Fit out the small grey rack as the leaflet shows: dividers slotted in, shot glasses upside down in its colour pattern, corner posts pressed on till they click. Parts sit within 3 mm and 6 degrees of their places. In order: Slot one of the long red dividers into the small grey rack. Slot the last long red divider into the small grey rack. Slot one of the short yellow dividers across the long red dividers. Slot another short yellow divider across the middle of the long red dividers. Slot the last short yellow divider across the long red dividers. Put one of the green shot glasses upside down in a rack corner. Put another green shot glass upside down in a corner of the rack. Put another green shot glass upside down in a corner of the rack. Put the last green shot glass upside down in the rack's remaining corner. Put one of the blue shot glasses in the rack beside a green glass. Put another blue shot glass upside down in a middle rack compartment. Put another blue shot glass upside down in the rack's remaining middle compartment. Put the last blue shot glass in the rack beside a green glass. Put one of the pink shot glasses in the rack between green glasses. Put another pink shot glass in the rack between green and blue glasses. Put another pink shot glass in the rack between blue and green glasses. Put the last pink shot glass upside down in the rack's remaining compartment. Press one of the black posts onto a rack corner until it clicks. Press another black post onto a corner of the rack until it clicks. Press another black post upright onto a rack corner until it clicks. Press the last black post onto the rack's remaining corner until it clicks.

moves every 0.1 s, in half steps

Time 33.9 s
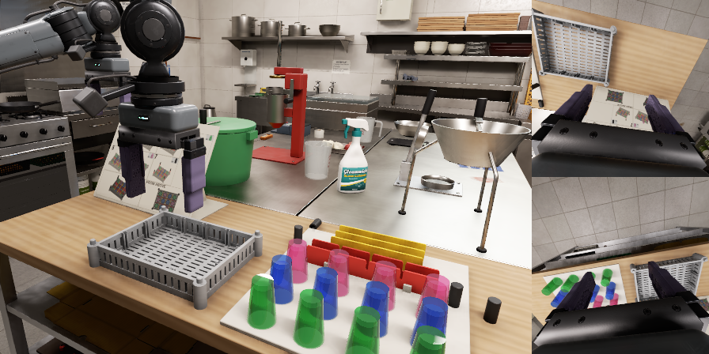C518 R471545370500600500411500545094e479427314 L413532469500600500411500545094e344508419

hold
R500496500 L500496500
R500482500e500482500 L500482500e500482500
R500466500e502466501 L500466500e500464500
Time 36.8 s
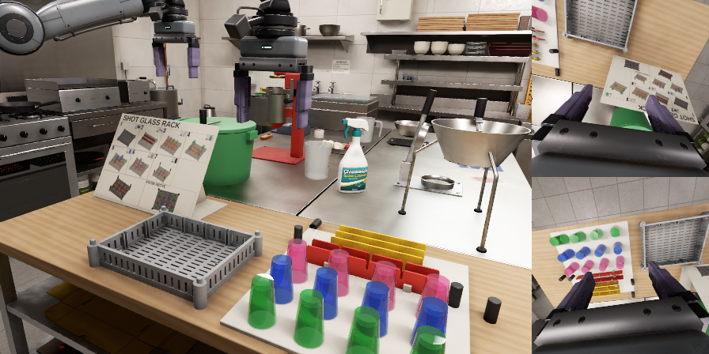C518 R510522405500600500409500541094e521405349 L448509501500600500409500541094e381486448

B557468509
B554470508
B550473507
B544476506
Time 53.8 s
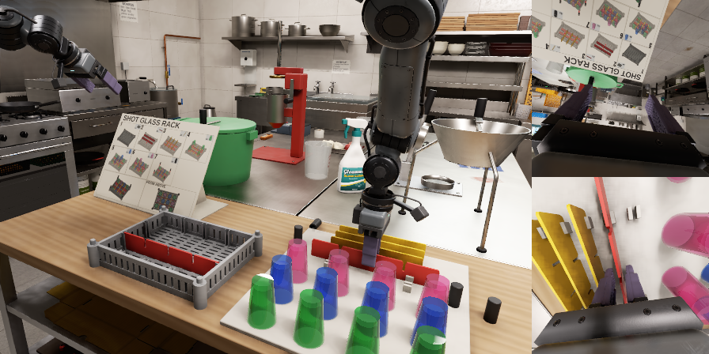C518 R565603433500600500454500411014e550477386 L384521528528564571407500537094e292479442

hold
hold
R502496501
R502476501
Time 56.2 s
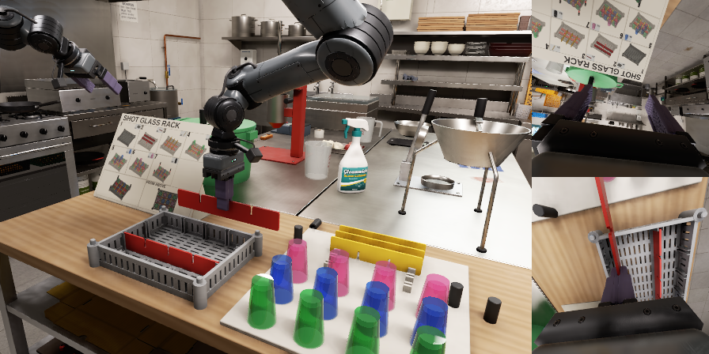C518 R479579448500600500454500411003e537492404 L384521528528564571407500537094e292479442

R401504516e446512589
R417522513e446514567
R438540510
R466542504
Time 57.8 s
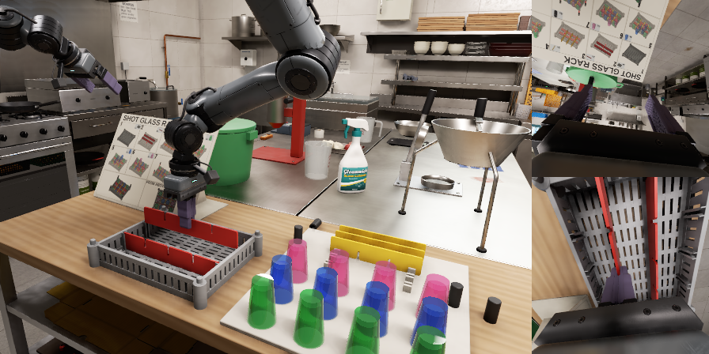C518 R459594451500600500455500411003e522498418 L384521528528564571407500537094e292479442

R500532500
R500536500
R500536500
R500530500
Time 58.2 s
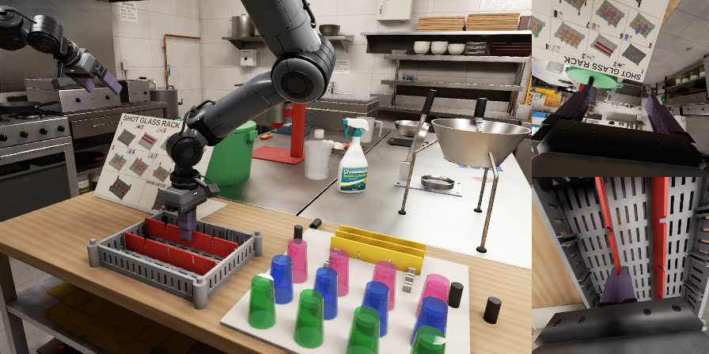C518 R459602451500600500455500411003e520500417 L384521528528564571407500537094e292479442

R500522500
R500512500
hold
hold
R501502498500500500517
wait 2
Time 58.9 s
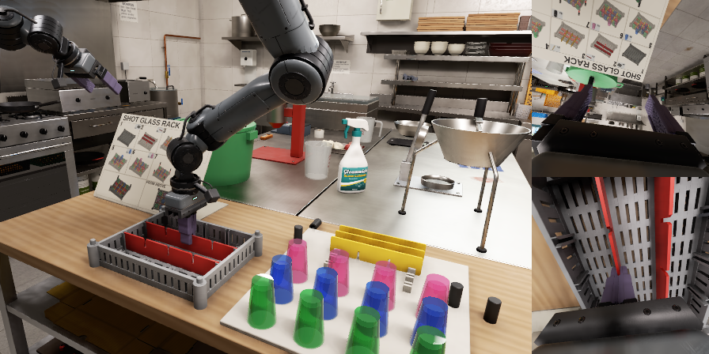C518 R459604451500600500455500411003e520500417 L384521528528564571407500537094e292479442

hold
hold
R500500500
hold
hold
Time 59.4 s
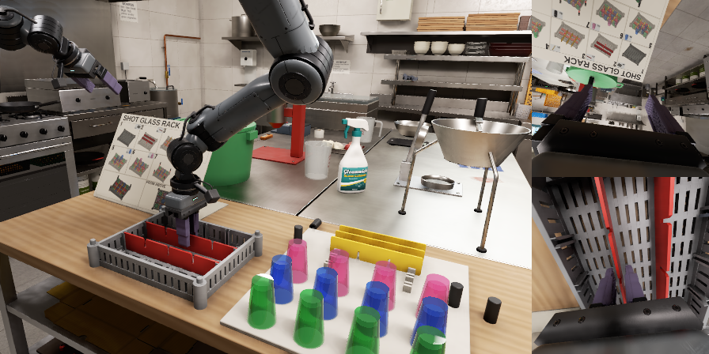C518 R459604451500600500455500411020e520500417 L384521528528564571407500537094e292479442

R500488500
R500466500
R504440501
R510418499e523480508
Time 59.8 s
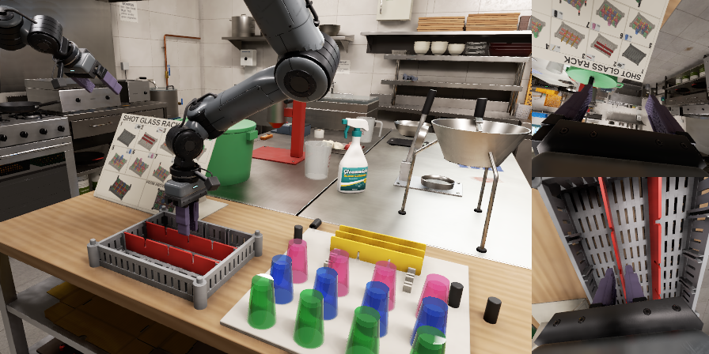C518 R460594451500600500455500411020e522499416 L384521528528564571407500537094e292479442

R533422498498500499504
R564444497
R590470490
R600490489
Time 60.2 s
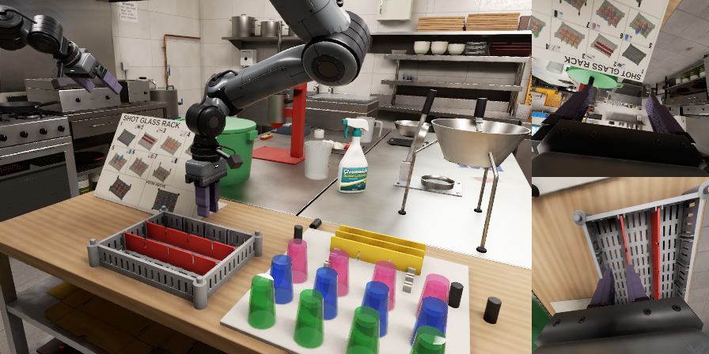C518 R475583449500600500455500411024e533492413 L384521528529564571407500537094e292479442

R602498490
R604500492
R604500492
R602500490
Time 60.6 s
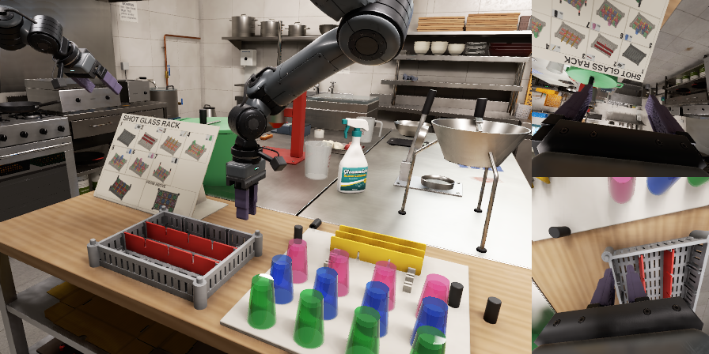C518 R497584447500600499455499411024e545483402 L384521528529564571407500537094e292479442

R602500490
R604500492e534454463
R604498492
R601498492
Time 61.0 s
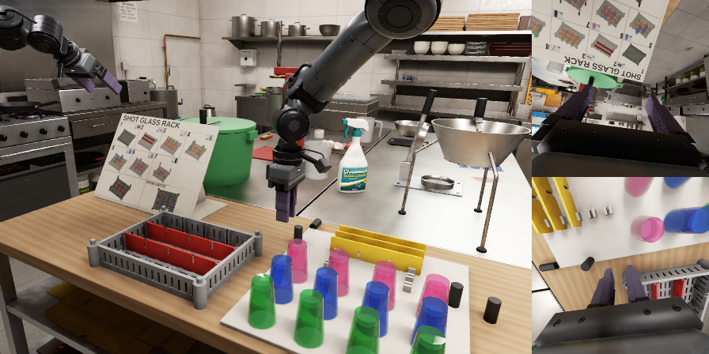C518 R520583445500600499455499411024e552473393 L384521528528564571407500537094e292479442

R600500489
R604500492
R604500492
R602500490
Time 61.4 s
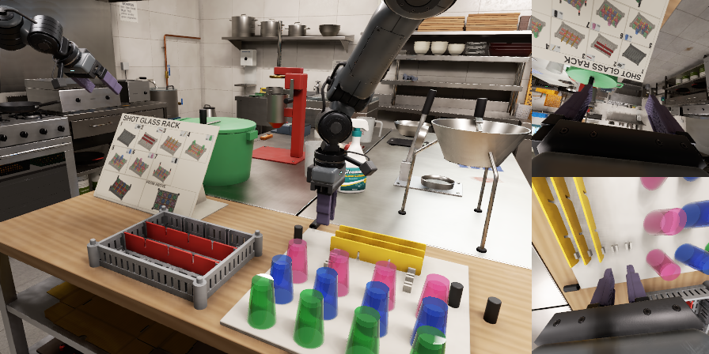C518 R542583443500600499455499411024e555467387 L384521528528564571407500537094e292479442

R602500490
R602498490
R596498492501500498500
R589500492
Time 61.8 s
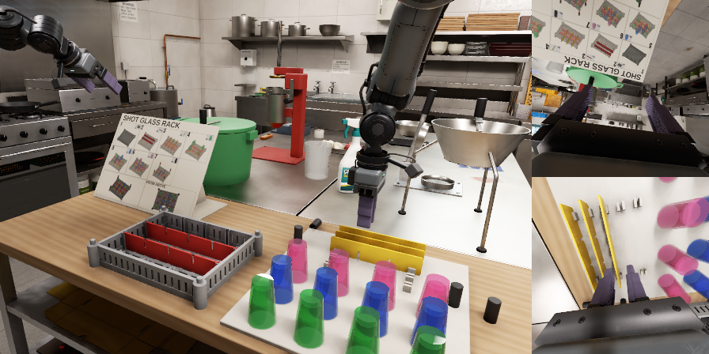C518 R564583440500600500455500411024e557465385 L384521528528564571407500537094e292479442

R572500492
R551500495
R527500499
R510500499
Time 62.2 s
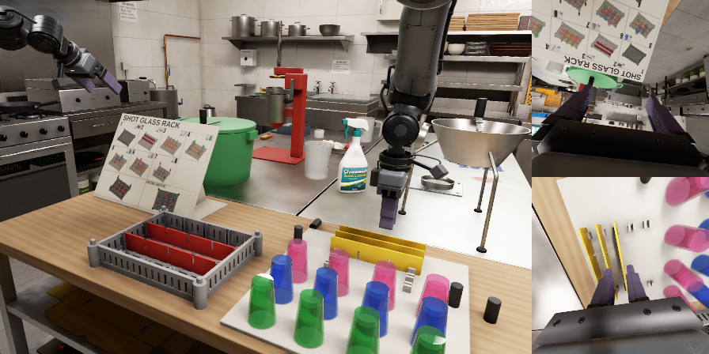C518 R574583440500600500455500411024e557464387 L384521528528564571407500537094e292479442

R503500499
hold
hold
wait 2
R491518503
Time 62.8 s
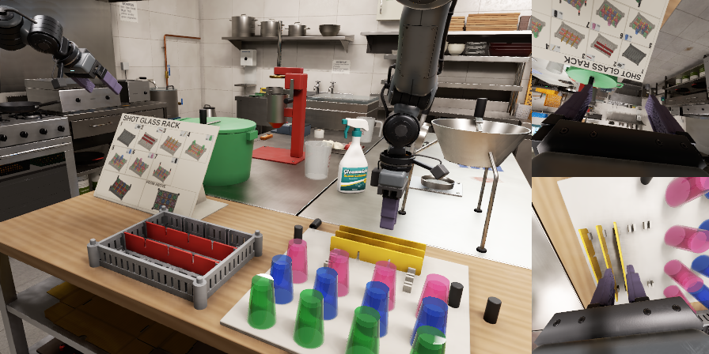C518 R574583439501600500455500411024e557464387 L384521528528564571407500537094e292479442

R482536505e492516519
R476550508
R479554510502500501500
R485556505
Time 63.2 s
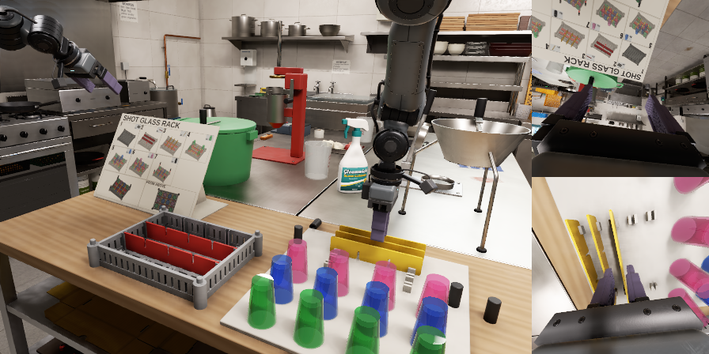C518 R570593441500600500455500411024e554470392 L384521528528564571407500537094e292479442

R494550501
R500540500
R500528500
R500514500
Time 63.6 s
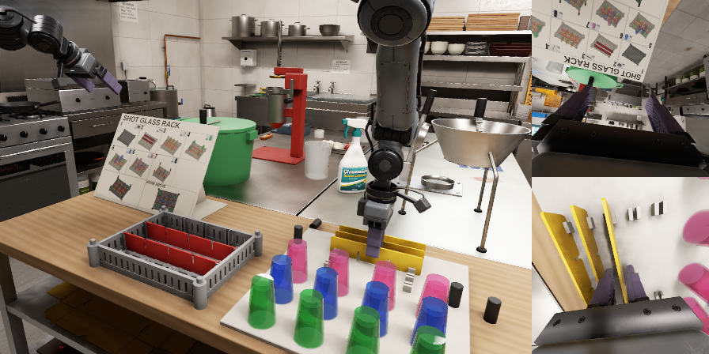C518 R569602441500600500455500411024e550476396 L384521528528564571407500537094e292479442

hold
hold
R500500500500500500476
hold
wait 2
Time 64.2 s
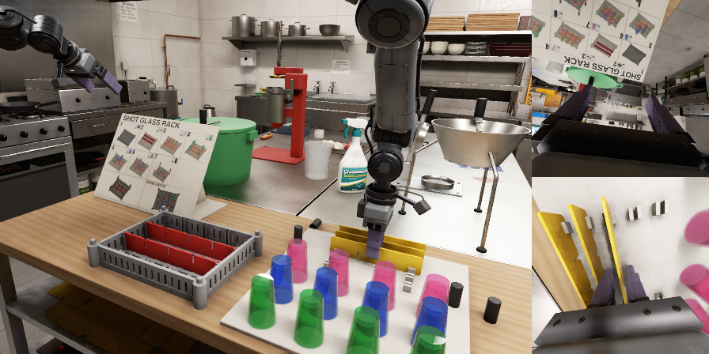C518 R569603441500600500455500411018e550477396 L384521528528564571407500537094e292479442

hold
hold
R500496500
R500476500
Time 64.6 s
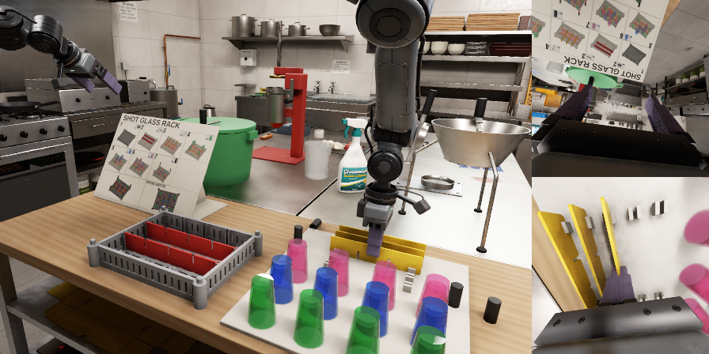C518 R569602441500600500455500411003e550476396 L384521528528564571407500537094e292479442

R500450500
R497420501
R488406500
R471422497499492502500
